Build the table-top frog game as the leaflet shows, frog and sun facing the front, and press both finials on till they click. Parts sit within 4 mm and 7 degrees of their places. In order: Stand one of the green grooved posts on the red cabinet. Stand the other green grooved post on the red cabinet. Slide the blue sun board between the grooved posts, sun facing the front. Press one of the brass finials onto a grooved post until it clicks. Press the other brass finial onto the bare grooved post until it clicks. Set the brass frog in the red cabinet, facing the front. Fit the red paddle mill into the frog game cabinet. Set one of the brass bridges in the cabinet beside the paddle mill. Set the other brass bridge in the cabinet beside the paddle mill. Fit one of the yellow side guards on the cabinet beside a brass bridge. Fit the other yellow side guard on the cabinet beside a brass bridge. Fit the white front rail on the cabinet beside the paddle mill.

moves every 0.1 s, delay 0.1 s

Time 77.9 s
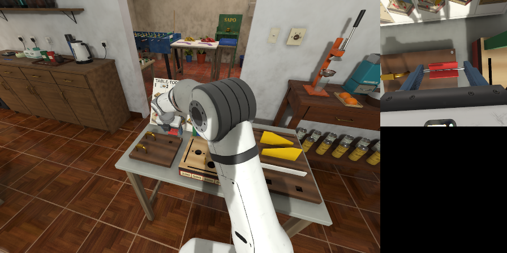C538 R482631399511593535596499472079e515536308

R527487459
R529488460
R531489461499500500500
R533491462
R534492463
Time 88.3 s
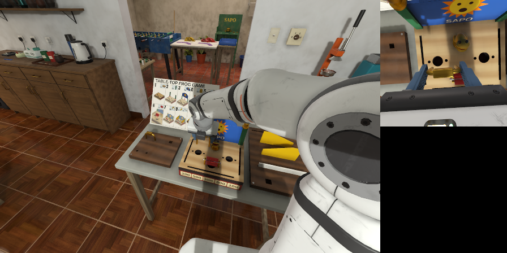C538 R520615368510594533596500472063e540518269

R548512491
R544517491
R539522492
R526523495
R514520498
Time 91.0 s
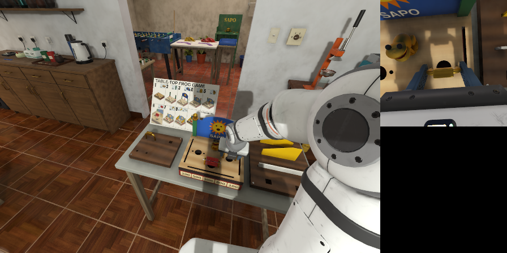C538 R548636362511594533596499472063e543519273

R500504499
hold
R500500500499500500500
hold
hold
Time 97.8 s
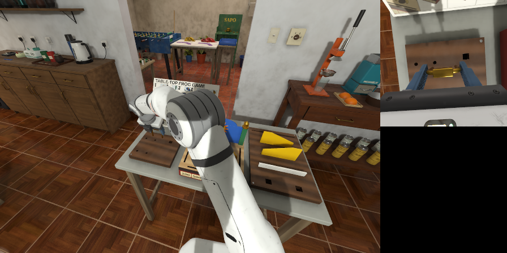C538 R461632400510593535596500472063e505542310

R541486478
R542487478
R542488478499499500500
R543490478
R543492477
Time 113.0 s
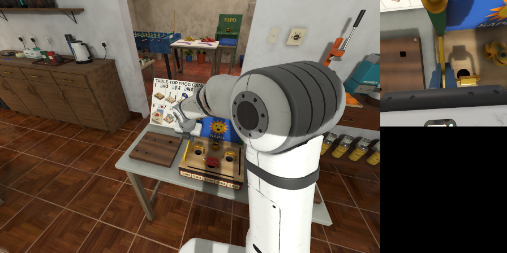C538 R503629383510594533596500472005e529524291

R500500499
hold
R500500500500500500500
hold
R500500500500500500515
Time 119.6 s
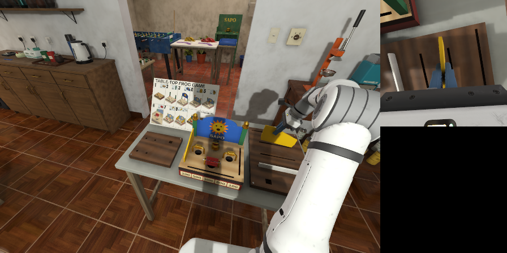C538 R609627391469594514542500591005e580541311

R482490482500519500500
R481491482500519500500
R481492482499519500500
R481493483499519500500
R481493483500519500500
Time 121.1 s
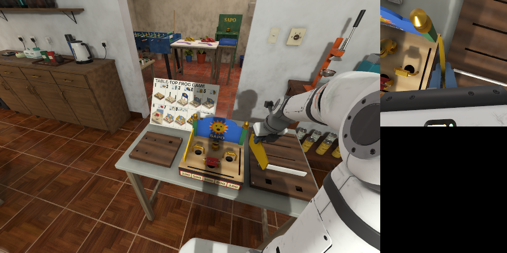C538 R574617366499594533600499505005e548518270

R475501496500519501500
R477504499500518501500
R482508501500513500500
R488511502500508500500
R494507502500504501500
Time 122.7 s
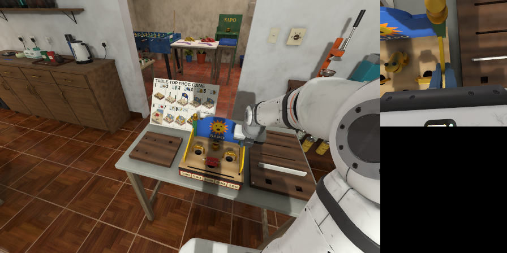C538 R562623366510594532596499472005e545518268

R500505500
R500505500
R500505500
R500505500
R500505500
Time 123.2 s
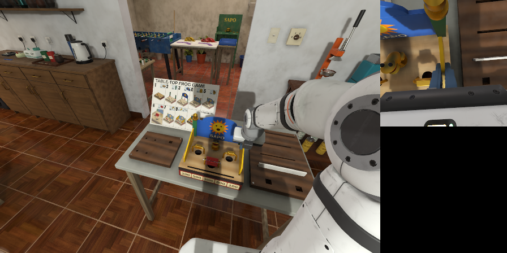C538 R562626366510594532596499472005e545518270

R500505500
R500505499
R500505499
R500506500
R500506500
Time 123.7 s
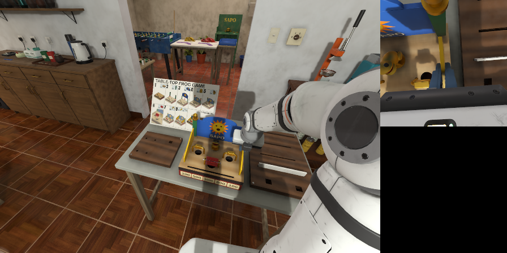C538 R561629366510594532596499472005e546518272

R500504500
hold
hold
R500501500499500500515
R501500500
hold
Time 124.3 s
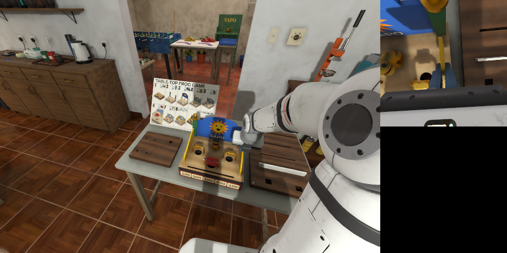C538 R561630366510594532596499472008e546519273

R500498500
R499493498
R498487495
R498479492
R498475491
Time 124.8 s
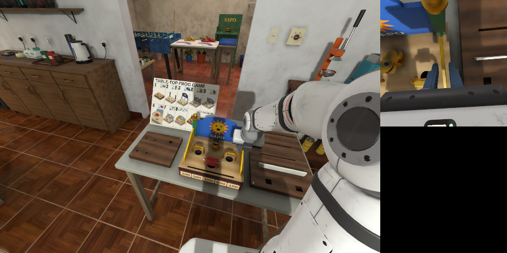C538 R561627365510594532596499472020e545518270

R503476491500498500500
R508480491500494500512
R514487493500489500500
R518494494500486500500
R520499496500484500500
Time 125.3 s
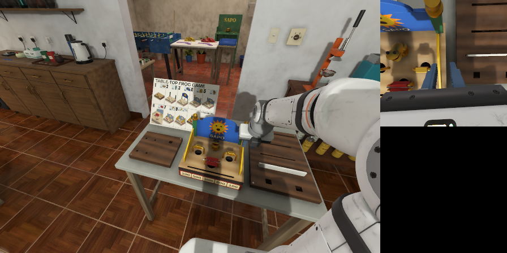C538 R564616360507594532598499481029e544517260

R521502496500482500500
R521503496500482500500
R521504497500482500500
R521506497499482500500
R521506497499482500500
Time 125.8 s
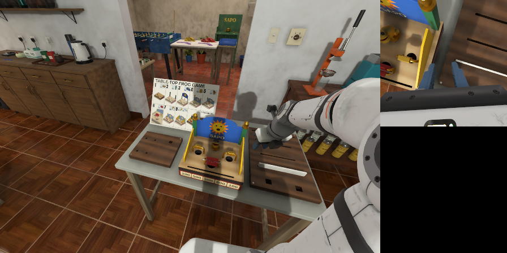C538 R575617358495594533599500513032e546518262

R520506496500482500500
R520507496500482499500
R520507497500482499500
R520508497500482500500
R520508497500482500500
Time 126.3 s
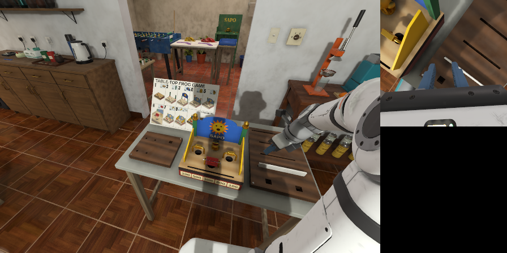C538 R587621356485595529589501546032e552519270

R520508497500482499500
R520509497500482499500
R520509497500482500500
R520510497499483500500
R519510497499483499500
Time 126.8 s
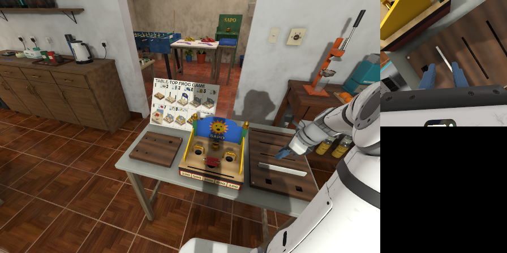C538 R598625354475594522568501573032e562521279

R519510497500482499500
R519511497500482500500
R518513497500483500500
R515514498500485500500
R511514498500488499500
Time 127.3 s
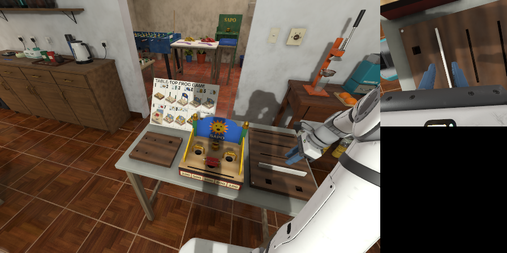C538 R608632352470595512540501592032e572526287

R506513499500492499500
R502508500500496500500
hold
hold
hold
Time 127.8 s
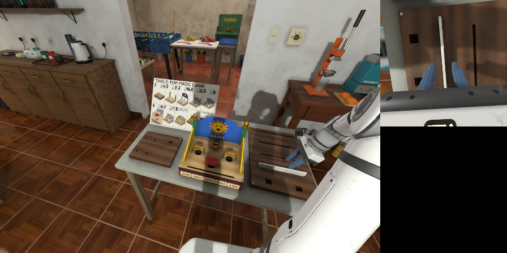C538 R611637352468595508527501596032e576529291

R497507500
R494515500500501499500
R492521501
R492522501
R494517502
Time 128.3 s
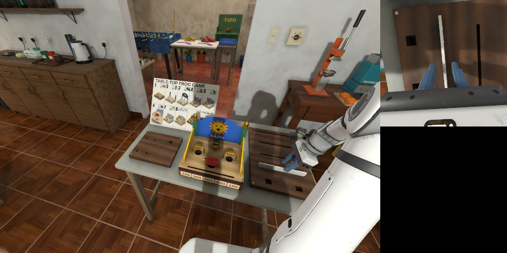C538 R608644352469595508528501596032e577530292

R496512501500500500468
R498506500
R499502500
hold
R500500500
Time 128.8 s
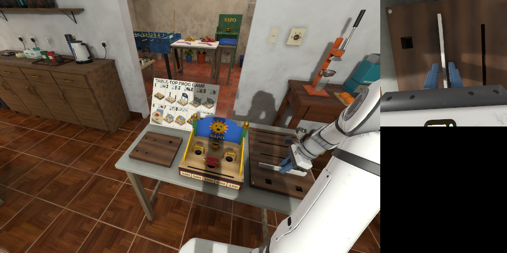C538 R607648352469595508528501596015e578531295

hold
hold
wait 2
R500496500
R500491500
R500484500
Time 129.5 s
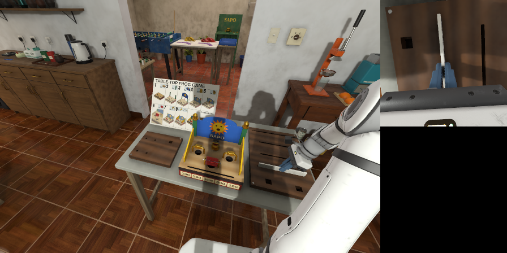C539 R607648352469595508528501596005e578531295

R500480500
R498473499
R496465498
R490459494
R483457490
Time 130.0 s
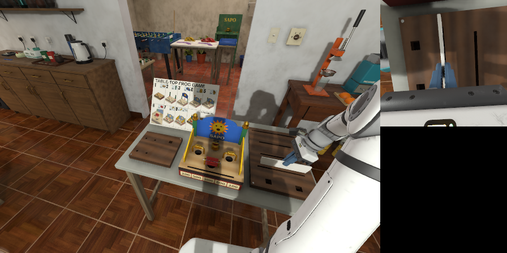C538 R606635352470595508528501596005e572527289

R474460487
R467465485
R462473483
R458479483
R454485485
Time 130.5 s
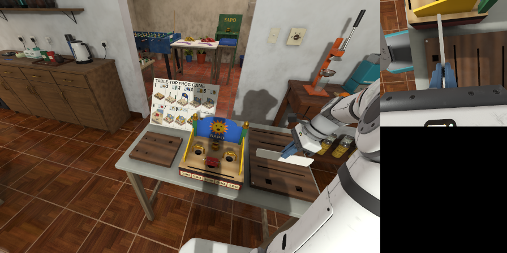C538 R591615345470595508529501596005e557520273

R452490486
R452494488
R451498490
R450502494500499501500
R450504496
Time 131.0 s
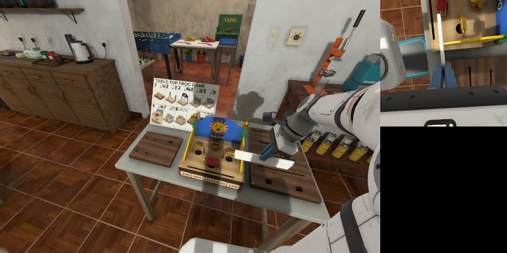C538 R565610338470595508528501596005e544517257

R451508500
R451511503
R452515507
R454518510
R459523512
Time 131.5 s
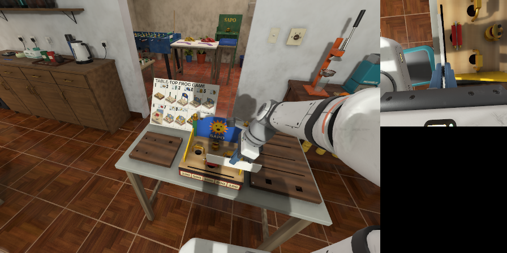C538 R538615338470595508528501596005e543517251

R466527513
R478526510
R489521506
R497512503
hold
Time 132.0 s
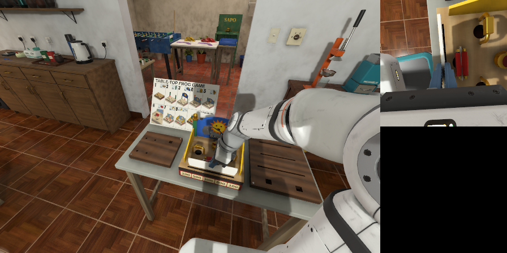C538 R523628343470595508527501596005e543518263

hold
hold
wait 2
R500501501
hold
hold
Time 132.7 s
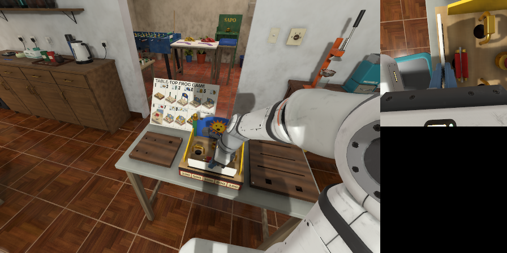C538 R523629344470595508528501596005e543518264

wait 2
R499501500
R499502500
R499504500
R499505500
R500505500
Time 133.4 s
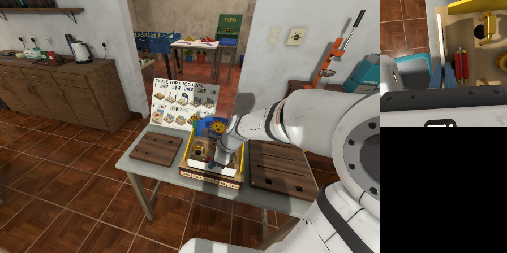C538 R523630344469595508528501596005e543518265

R500505501
R500505501
R500505500
R500505499
R500505500
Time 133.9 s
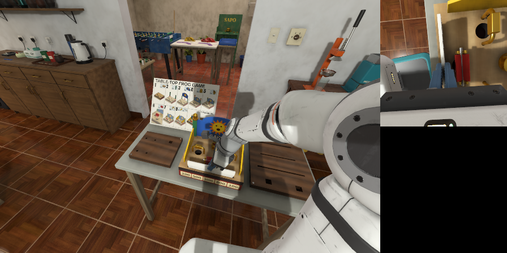C538 R522633344470595508528501596005e543518267

R500505500
R500505500
R500505500
R500505500
R500506500
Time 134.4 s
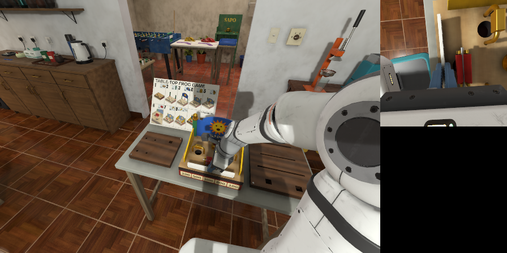C538 R522636344469595508528501596005e543518270

R500505499
R500503500
hold
R500501500
hold
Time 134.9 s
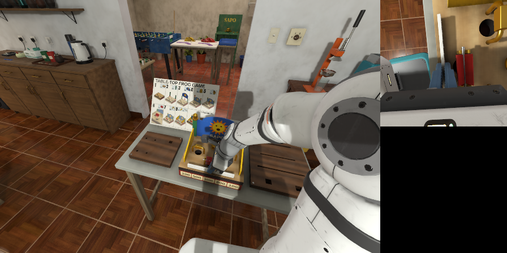C538 R522638344470595508528500596005e543518271

R500501500500500500510
R500500500
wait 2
R500498500
R501495500
R503491499
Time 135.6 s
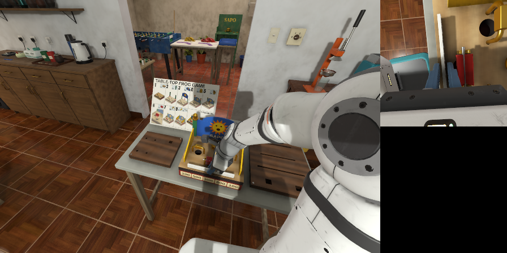C538 R522638344470595508528501596015e543518271

R505486498
R506480498
R506471497
R506463495500500500540
R506456493500500500540
